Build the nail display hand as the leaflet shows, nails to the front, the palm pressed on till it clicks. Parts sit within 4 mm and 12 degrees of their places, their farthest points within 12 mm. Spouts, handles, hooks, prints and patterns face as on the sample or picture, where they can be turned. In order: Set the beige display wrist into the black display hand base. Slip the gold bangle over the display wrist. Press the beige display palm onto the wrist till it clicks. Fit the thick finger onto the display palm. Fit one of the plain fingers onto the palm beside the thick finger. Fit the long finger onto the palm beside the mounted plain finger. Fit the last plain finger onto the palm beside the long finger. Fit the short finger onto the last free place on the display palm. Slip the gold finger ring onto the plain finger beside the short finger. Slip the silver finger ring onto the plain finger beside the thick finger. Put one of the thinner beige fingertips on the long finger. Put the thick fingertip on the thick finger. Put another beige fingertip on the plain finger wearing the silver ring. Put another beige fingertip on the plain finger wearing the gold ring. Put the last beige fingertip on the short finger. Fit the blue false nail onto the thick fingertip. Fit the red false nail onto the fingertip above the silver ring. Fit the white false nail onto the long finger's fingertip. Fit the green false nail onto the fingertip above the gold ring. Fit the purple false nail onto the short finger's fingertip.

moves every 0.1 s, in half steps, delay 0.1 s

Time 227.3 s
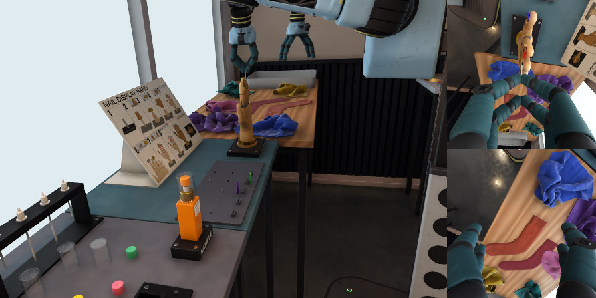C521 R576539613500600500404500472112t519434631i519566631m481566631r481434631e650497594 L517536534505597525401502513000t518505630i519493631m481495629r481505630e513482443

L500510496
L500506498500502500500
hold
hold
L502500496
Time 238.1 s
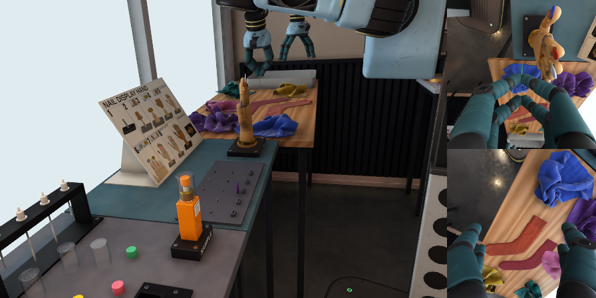C521 R576539613500600500404500472112t519434631i519566631m481566631r481434631e650497594 L529539533509597524404502527000t519505630i519493631m481495630r481505630e512484442

L449500524
L456508507
L474508499
L488504496
hold
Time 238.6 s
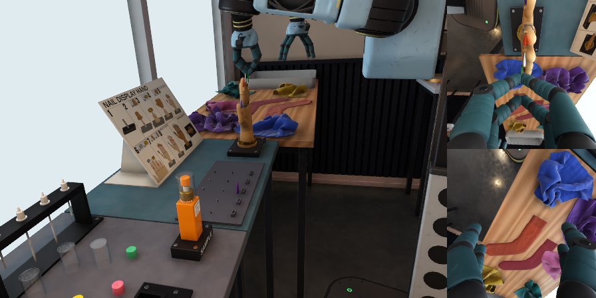C521 R576539613500600500404500472112t519434631i519566631m481566631r481434631e650497594 L520539538510596525404502528000t519505631i519493631m481495630r481505630e513486447

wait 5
L500498496
hold
hold
L498500496
L496502496
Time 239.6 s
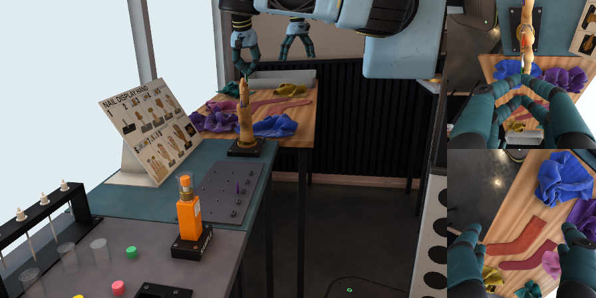C521 R576539613500600500404500472112t519434631i519566631m481566631r481434631e650497594 L519539538509596525404502528000t519505631i519493631m481495630r481505630e513486447

L496506496498502500500
L498508496
L500510498
L502510498
hold
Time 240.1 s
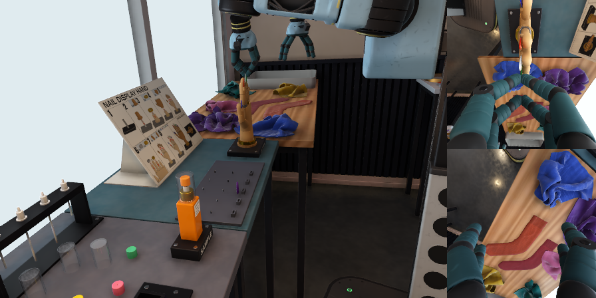C521 R576539613500600500404500472112t519434631i519566631m481566631r481434631e650497594 L519540538510596524404502529000t519505631i519493631m481495630r481505630e513486448

hold
hold
hold
L500508498
L500510498500500498500
